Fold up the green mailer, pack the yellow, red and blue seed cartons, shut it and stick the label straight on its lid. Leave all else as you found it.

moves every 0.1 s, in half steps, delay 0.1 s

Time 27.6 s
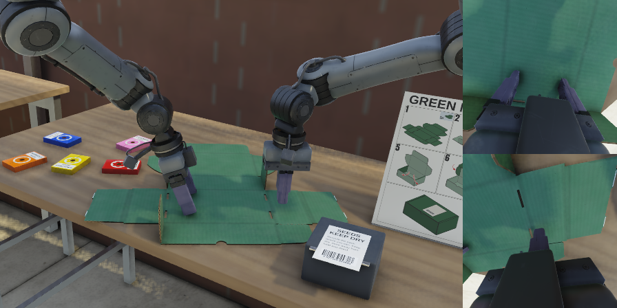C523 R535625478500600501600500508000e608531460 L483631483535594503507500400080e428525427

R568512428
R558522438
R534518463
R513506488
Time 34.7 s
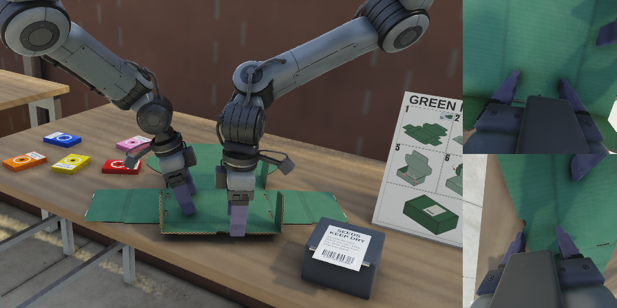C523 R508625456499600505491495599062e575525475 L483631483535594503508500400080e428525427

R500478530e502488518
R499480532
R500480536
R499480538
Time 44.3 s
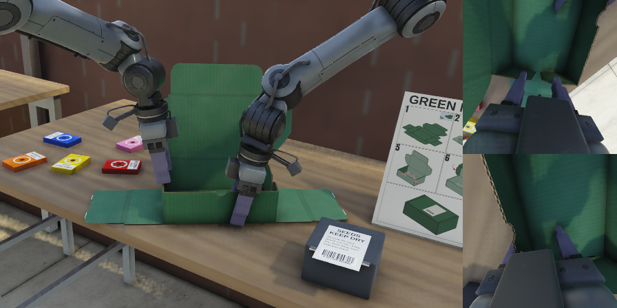C523 R508628472479598501491498600060e585519484 L469613480517598501509499400052e416518424

R511400510496502499460
R538416511496508499460
R566436517494518498460 L501520496
R590464521491538495500
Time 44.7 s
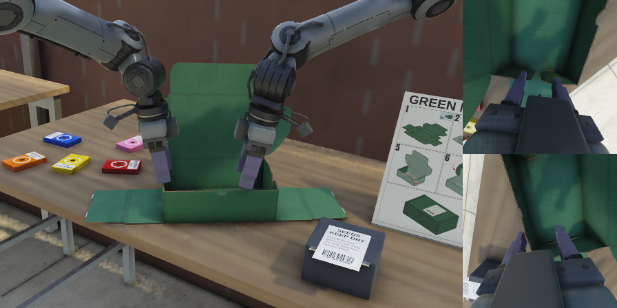C523 R513608475479598500496499600060e594511491 L469613481517598500509499400053e416518425

R598486522490554492460e584484491
R603498521489562490460
R604502524491564490471
R601510525493564491500
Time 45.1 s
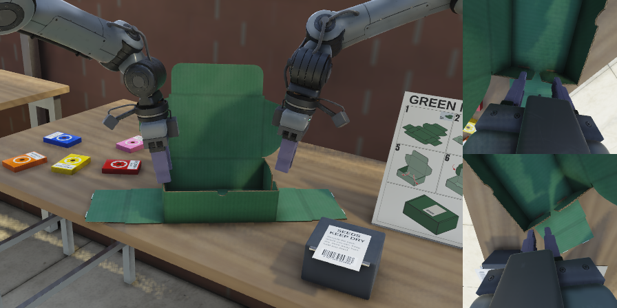C523 R534605480485599500536505593020e613507490 L469613481517598500509499400053e417517425

R598520528493564491500
R595528531493564491500e555488475
R595534531494562492500e548488477
R591540532496562492500e538494475
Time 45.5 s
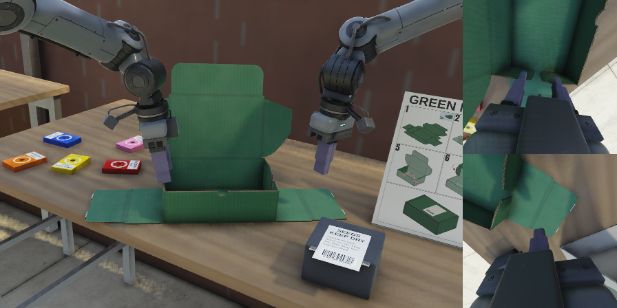C523 R556609487492600500576506565000e628505484 L469613481517598500509499400053e417517425

R584550527499564491500e528504474
R560570523499564491500e502522475
R538582513500558494500e480536478
R515554505501536496500
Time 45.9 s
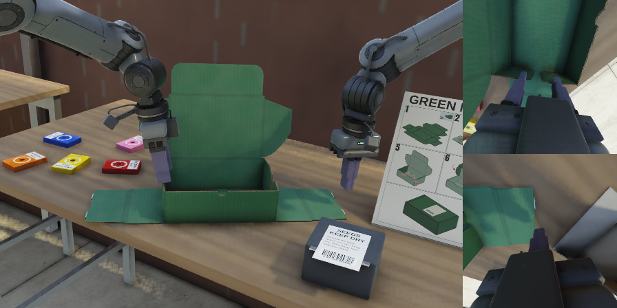C523 R572625493499600501599501517000e631509477 L469613481517598500509499400053e417517425

hold
hold
hold
R499516508 L501522492
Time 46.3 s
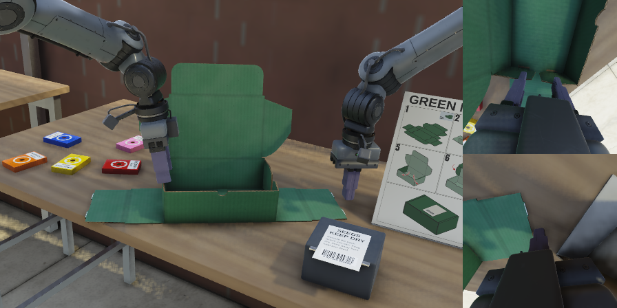C523 R572627493500600501599500511000e630510477 L469613481517598500509499400053e417517425

R495530515500498500500 L501524490
R494528511 L500524487
R497516501
R491506497
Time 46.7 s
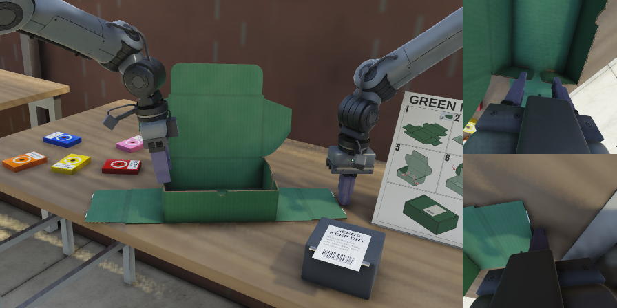C523 R571632495500600501599500512000e627512477 L469613481518598501509499400053e416517424

R483500494
R489492496
R495484496
R493478495
